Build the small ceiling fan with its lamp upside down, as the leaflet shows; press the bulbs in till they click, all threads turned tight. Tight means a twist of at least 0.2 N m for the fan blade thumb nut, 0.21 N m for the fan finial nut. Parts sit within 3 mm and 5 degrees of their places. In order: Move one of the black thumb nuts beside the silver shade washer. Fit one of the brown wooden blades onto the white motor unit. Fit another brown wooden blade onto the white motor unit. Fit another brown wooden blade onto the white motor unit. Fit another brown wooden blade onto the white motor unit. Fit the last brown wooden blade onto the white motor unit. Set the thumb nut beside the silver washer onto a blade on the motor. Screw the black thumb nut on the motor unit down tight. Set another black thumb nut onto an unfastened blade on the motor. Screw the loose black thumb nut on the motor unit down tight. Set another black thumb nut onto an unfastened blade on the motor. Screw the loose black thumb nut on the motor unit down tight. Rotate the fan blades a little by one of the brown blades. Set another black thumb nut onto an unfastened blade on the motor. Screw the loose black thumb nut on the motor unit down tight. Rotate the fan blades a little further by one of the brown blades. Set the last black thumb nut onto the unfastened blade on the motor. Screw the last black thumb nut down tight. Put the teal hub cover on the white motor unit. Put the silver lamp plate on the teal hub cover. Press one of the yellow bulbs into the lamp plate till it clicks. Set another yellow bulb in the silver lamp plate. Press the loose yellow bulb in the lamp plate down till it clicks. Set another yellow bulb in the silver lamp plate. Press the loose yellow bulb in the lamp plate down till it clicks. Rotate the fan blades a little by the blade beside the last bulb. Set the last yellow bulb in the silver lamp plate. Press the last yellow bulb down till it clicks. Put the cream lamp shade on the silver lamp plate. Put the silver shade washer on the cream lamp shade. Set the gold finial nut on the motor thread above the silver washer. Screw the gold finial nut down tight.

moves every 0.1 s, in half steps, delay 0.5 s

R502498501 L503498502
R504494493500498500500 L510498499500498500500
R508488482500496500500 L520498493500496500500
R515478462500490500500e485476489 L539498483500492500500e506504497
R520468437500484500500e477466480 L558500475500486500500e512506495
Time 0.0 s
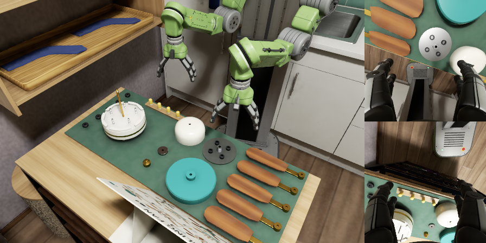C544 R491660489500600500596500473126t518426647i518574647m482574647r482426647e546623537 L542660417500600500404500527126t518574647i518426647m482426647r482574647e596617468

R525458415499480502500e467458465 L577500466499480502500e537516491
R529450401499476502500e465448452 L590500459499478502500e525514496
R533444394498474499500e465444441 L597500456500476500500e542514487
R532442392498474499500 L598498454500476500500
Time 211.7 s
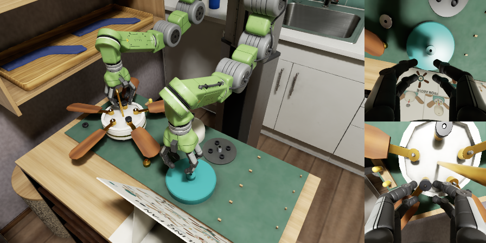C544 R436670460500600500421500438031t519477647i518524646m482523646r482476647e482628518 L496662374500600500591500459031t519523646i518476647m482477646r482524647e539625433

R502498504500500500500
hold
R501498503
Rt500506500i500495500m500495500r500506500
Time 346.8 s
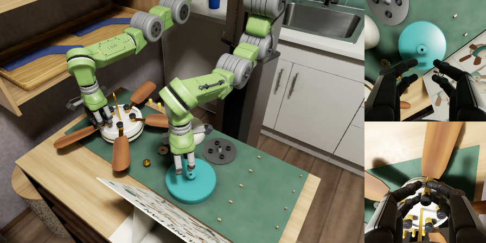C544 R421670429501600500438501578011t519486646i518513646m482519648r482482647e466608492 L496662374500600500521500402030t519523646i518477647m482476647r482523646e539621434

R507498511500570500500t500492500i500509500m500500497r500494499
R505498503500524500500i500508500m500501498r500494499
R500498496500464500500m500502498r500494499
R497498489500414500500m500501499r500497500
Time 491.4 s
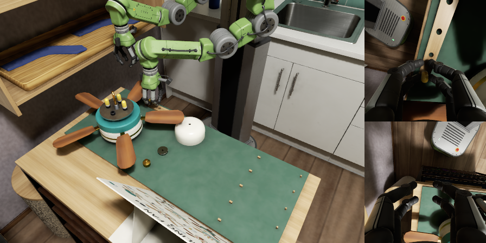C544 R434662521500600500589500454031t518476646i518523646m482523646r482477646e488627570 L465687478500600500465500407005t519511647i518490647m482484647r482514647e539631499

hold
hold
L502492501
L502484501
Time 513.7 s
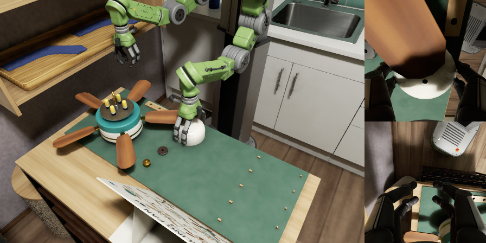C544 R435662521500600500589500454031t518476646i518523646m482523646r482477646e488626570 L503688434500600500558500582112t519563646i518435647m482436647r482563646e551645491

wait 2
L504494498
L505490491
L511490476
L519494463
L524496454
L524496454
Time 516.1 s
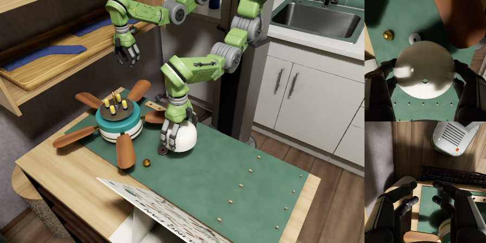C544 R434663521500600500589500454031t518476646i518523646m482523646r482477646e488626570 L492667410500600500559500581108t519562647i518438647m482438647r482561647e537630470

L444436565500502500500
L452440572
L459450571499502502500
L469458563
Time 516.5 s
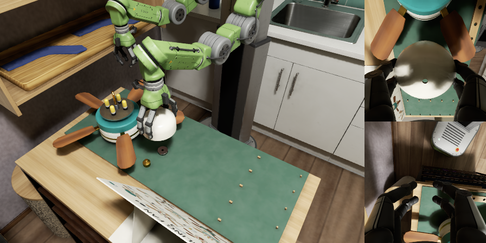C544 R435662521500600500589500454031t518476646i518523646m482523646r482477646e488626570 L475653412500600499560501580108t519562647i518438647m482438647r482561647e526618465

L480470546
L489480531
L496490516
Le505464503
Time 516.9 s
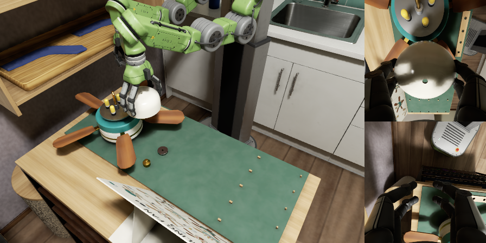C544 R434662521500600500589500454031t518476646i518523646m482523646r482477646e488626570 L463640426500600499561501579108t519562647i518438647m482438647r482561647e520607470

L503498499502502501500
hold
Le504466505
hold
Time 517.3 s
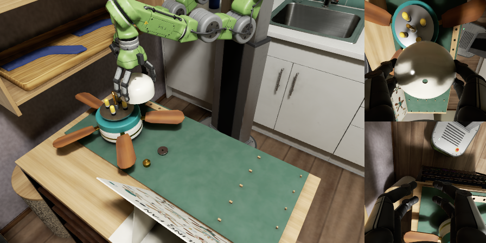C544 R434662521500600500589500454031t518476646i518523646m482523646r482477646e488626570 L458635435500600498562501579108t519562647i518438647m482438647r482561647e518601475

hold
L480498507
L455498514e464486495
L434498518501500498500e450476495
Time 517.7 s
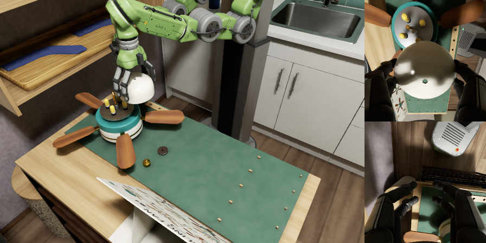C544 R434662521500600500589500454031t518476646i518523646m482523646r482477646e488626570 L458635434500600499562501578108t519562647i518438647m482438647r482561647e518601475

L424498521e443474495
L424498521
L432502519
L458518513
L484536507
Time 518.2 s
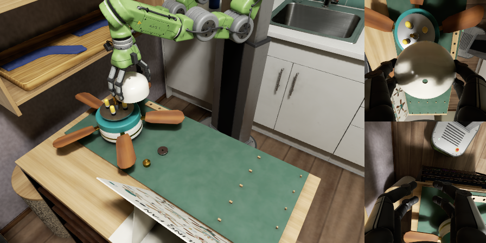C544 R435662521500600500589500454031t518476646i518523646m482523646r482477646e488626570 L452635436500600500562500578108t519562647i518438647m482438647r482561647e515599475

L498550503
L502554501
L504546500
L503534499
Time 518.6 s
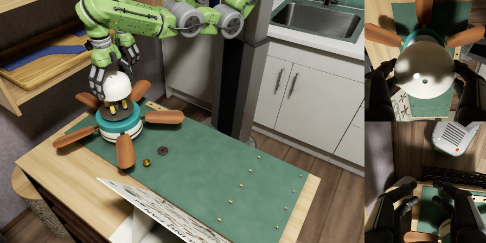C544 R434663521500600500589500454031t518476646i518523646m482523646r482477646e488626570 L436636440501600500562499578108t519562647i518438647m482438647r482561647e502595474

L502522501
L503512502
hold
L503502502
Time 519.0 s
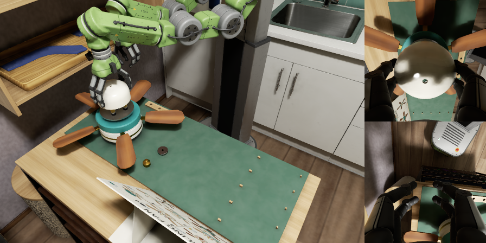C544 R435662521500600500589500454031t518476646i518523646m482523646r482477646e488626570 L435647440501600500562499578108t519562647i518438647m482438647r482561647e501602474

Lt500490501r500478502
hold
hold
hold
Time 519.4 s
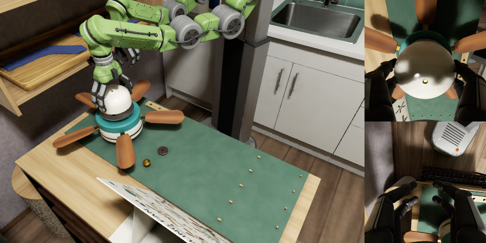C544 R434662521500600500589500454031t518476646i518523646m482523646r482477646e488626570 L435651440500600500562500578108t519562647i518438647m482438647r482561647e502606474

hold
L503496502
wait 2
L503498502
hold
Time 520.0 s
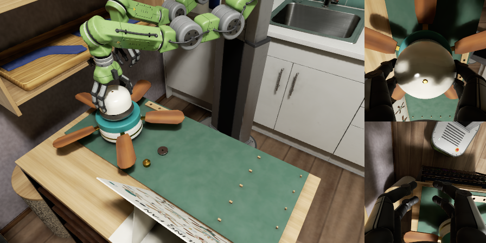C544 R434662521500600500589500454031t518476646i518523646m482523646r482477646e488626570 L435651440500600500562500578108t519562647i518438647m482438647r482561647e502607474

L503502502
L503510502
L503516502
L503518502
L503516502
L502510501
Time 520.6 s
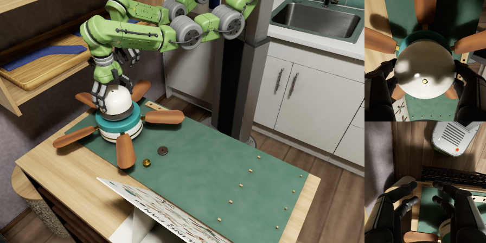C544 R434662521500600500589500454031t518476646i518523646m482523646r482477646e488626570 L435651440500600500562500578108t519562647i518438647m482438647r482561647e502607475

L502504501t500495501i500510502m500510502r500489502
Lt500499500i500500501m500500501r500499500
Lt500501500i500499500m500499500r500501500
Lt500502500i500499500m500499500r500502500
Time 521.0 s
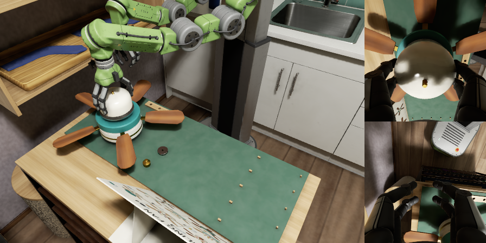C544 R434662521500600500589500454031t518476646i518523646m482523646r482477646e488626570 L435654440500600500562500578108t519562647i518438647m482438647r482561647e502609475

Lt500502500i500499500m500499500r500502500
Lt500503500i500498500m500498500r500502500
Lt500508500i500492500m500492500r500508500
Lt500509500i500492500m500491500r500509500
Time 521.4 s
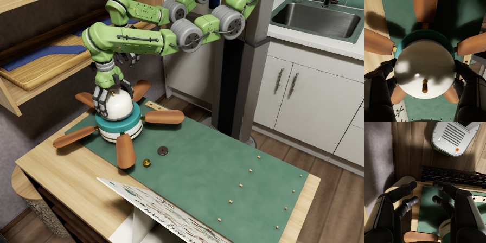C544 R434662521500600500589500454031t518476646i518523646m482523646r482477646e488626570 L435656440500600500562500578110t519563647i518437647m482437647r482562647e502610475

Li500494500r500507500
hold
hold
hold
hold
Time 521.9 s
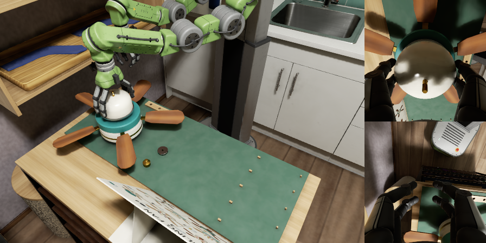C544 R434662521500600500589500454031t518476646i518523646m482523646r482477646e488626570 L435656440500600500562500578124t519570647i518430647m482430647r482569646e502610475

hold
L503490502
L503478502
L503462502
L502450501t500497500i500503500m500503500r500497500
L502442501t500491500i500508500m500509500r500491500
L502438501t500488500i500511500m500511500r500488500
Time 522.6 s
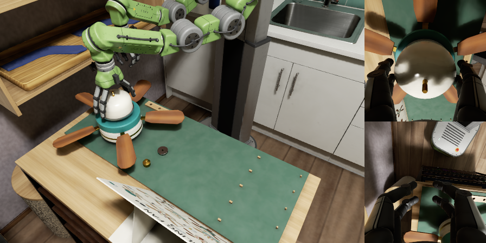C544 R434662521500600500589500454031t518476646i518523646m482523646r482477646e488626570 L435656440500600500562500578126t519575647i518426647m482426647r482574646e502610475

L503440502t500490500i500510500m500511500r500488500
L504446500t500492499i500510499m500510499r500489499
Re497502498 L511460497t500494500i500510500m500510500r500488500e500462496
L518474492t500495500i500510500m500511500r500488500
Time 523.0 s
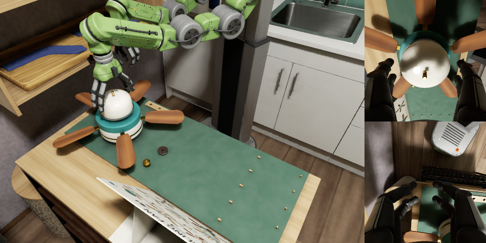C544 R434662521500600500589500454031t518476646i518523646m482523646r482477646e488626570 L435648440500600500562500578126t519572647i518428647m482428647r482572647e502606474

L527492485500498500500t500494500i500511500m500512500r500487500
L535508479t500493500i500511500m500511500r500488500
L542520475t500492500i500511500m500511500r500488500
L545528473t500491500i500511500m500512500r500488500
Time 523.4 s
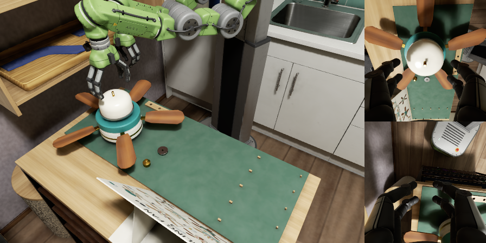C544 R434663521500600500589500454031t518476646i518523646m482523646r482477646e488626570 L435636440500600500562500578101t519559647i518442647m482443647r482556646e501597474

L545532473500498500500t500491500i500512500m500512500r500489500
L543532474t500491500i500511500m500510500r500495500
L542536475t500491500i500505500m500505500r500496500
L541538477501498498500t500488500i500504500m500503500
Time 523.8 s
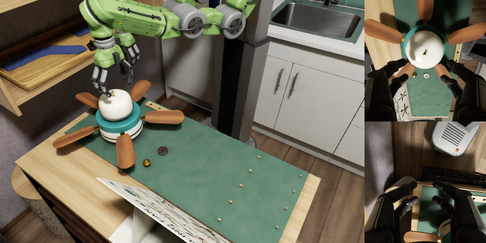C544 R434662521500600500589500454031t518476646i518523646m482523646r482477646e488626570 L441635436500600500561500579080t519551647i518455647m482456647r482542646e505596473

L538540478t500495499i500509498m500509498r500491498
L538542478t500481495i500531490m500530490r500471490
L538544478t500497500i500500499m500499500r500501500
L537542480i500492502m500491502
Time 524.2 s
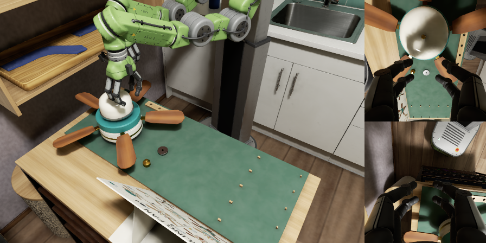C544 R435662521500600500589500454031t518476646i518523646m482523646r482477646e488626570 L450643430500600500561500579056t519540647i518468647m482469647r482531647e511602471

L534542480498498499500
L534544480
L533548482
L531548483
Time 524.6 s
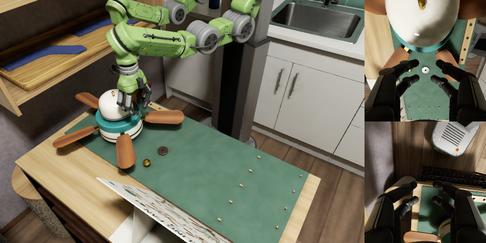C544 R434662521500600500589500454031t518476646i518523646m482523646r482477646e488626570 L458652425500600501560499580022t519524645i518486643m482486643r482514642e516609470

L531548483500498500500i500499500
L531546483
L531548483
L530548485
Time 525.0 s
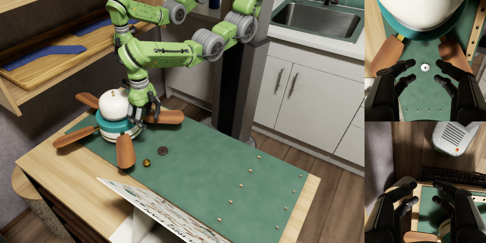C544 R435662521500600500589500454031t518476646i518523646m482523646r482477646e488626570 L466661420501600500559500580041t519529647i518472647m482472646r482528646e521617470

L527542485499498502500
L523536488
L517526491
L512514495
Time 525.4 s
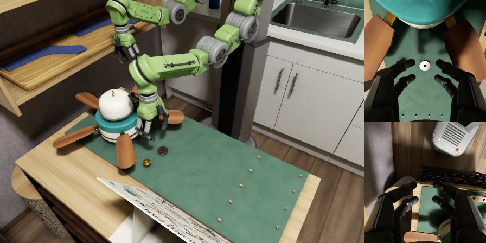C544 R435662521500600500589500454031t518476646i518523646m482523646r482477646e488626570 L471671417501600500559499581041t519529647i518471647m482471646r482529646e525623469

L505506499
hold
hold
hold
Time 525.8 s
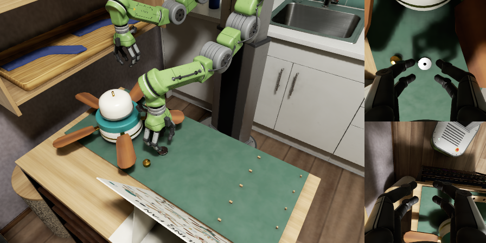C544 R435662521500600500589500454031t518476646i518523646m482523646r482477646e488626570 L477681413500600500558500581042t519529647i518471647m482471646r482529646e529629469

hold
hold
L501498503
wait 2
L499504502
L498512503
L498524503
L499530502
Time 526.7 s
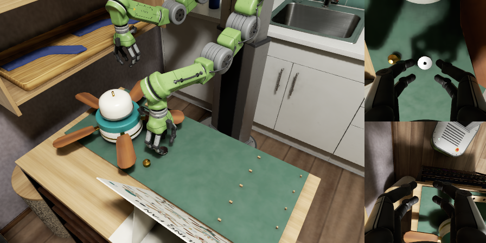C544 R435662521500600500589500454031t518476646i518523646m482523646r482477646e488626570 L478683412500600500558500581042t519529647i518471647m482471646r482529646e530630469

L501528503
L501520503
hold
hold
hold
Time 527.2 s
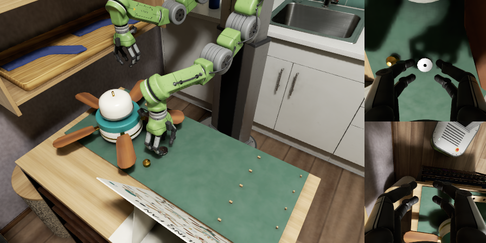C544 R435662521500600500589500454031t518476646i518523646m482523646r482477646e488626570 L477686412500600500558500581042t519529647i518471647m482471646r482529646e529631469

Lt500495500i500505500m500505500r500496500
hold
Lt500495500i500505500m500505500
Lt500495500i500505500m500505500r500496500
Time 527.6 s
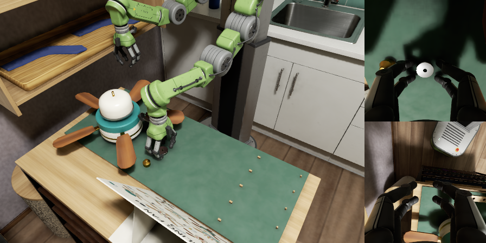C544 R435662521500600500589500454031t518476646i518523646m482523646r482477646e488626570 L477691413500600500558500581042t519529647i518471647m482471646r482529646e529632469

Lt500495500i500505500m500505500r500496501
Lt500495500i500505500m500505500
Lt500495500i500505500m500505500r500496500
Lt500495500i500505500m500505500r500494500
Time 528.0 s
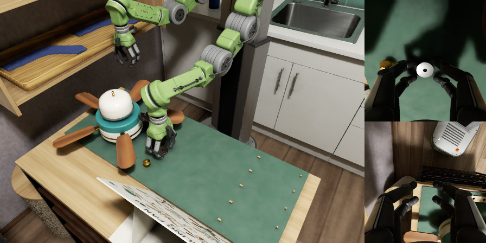C544 R435662521500600500589500454031t518476646i518523646m482523646r482477646e488626570 L477691413500600500558500581033t519525647i518475647m482475646r482526646e530632469

Lt500499500i500505500m500500501
Li500505500m500499500r500498500
Li500505500r500500499
Li500506500
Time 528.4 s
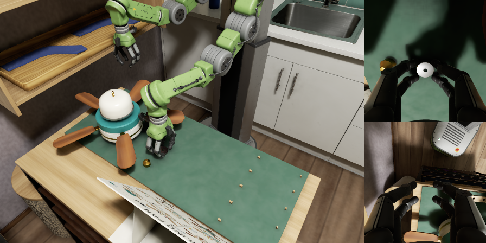C544 R435662521500600500589500454031t518476646i518523646m482523646r482477646e488626570 L477691413500600500558500581023t519519647i518480647m482480646r482522647e530632469

Li500506500
Li500507499
Li500507499r500499500
Li500508499r500500501
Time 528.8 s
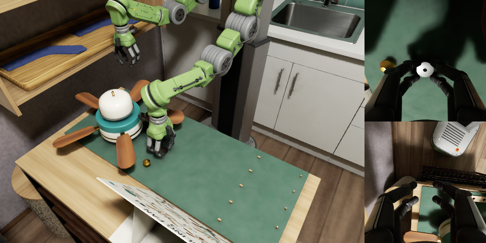C544 R435662521500600500589500454031t518476646i518523646m482523646r482477646e488626570 L477690413500600500558500581016t519517647i518485647m482481647r482519647e530632469

Lt500496499i500506497m500505499r500496499
Lt500493498i500510495m500510497r500491497
Lm500509497
L503502502t500495498i500509496m500507497r500490497
Li500509496m500507498r500490497
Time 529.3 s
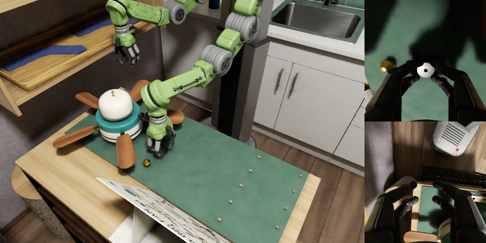C544 R434662521500600500589500454031t518476646i518523646m482523646r482477646e488626570 L477690413500600500558500581012t519517647i518489648m482481647r482520647e529632469

Lt500497499i500511496m500509497r500488497
Lt500497499i500512495m500510497r500487496
Lt500497499i500513494m500511496r500485495
L503500502t500496498i500514493m500512495r500484494
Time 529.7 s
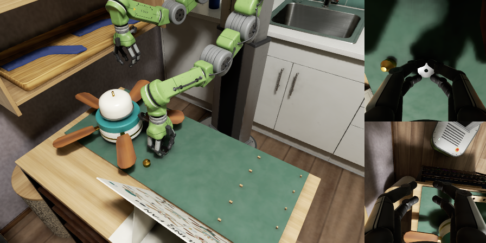C544 R435662521500600500589500454031t518476646i518523646m482523646r482477646e488626570 L477690413500600500558500581002t519510645i518493646m482485646r482519646e529632469

L503494502
L501482503
L498464503t499500500i500508496m500507497r500488496
L492448507500502500500
L484434512
L477424517
L468416523500502500500i500508497m500509497r500487496
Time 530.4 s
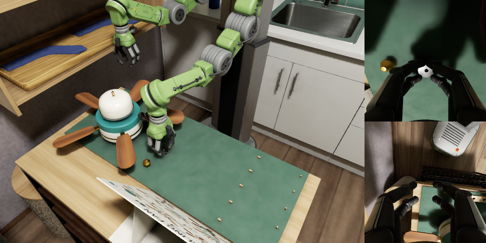C544 R434662521500600500589500454031t518476646i518523646m482523646r482477646e488626570 L477690413500600500558500581000t519508644i518495646m482486646r482520647e529632469

L459414527t500498499i500510495m500510496r500486495
L455414530t500497499i500511495m500512496r500484495
L454418531500502500500i500509495m500510496r500486495
L451420534t500499500i500507497m500508497r500488496
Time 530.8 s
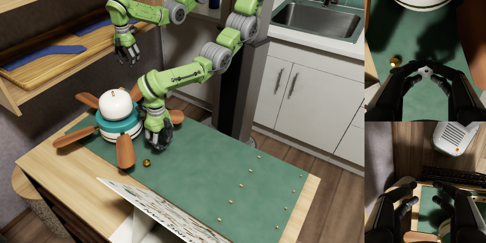C544 R435662521500600500589500454031t518476646i518523646m482523646r482477646e488626570 L475680414500600500559500581000t518509644i518495645m482486646r482520647e528629469

L445424535500502500500
L440430540
L440440540500502500500i500508496r500487495
L444450537500504500500t500497499i500509495m500510496r500485495
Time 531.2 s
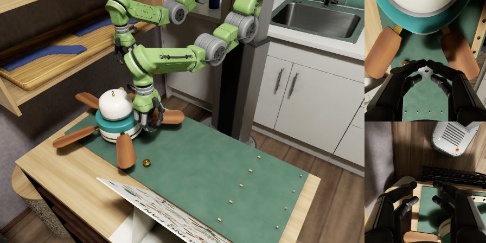C544 R435662521500600500589500454031t518476646i518523646m482523646r482477646e488626570 L467662419500600500559500580000t518509644i518496645m482486646r482520647e522619469

L454462531t500496498i500511494m500511495r500484494
L471474523t500496498m500512495r500483494
L485484514t500499500i500507497m500507497r500488496
hold
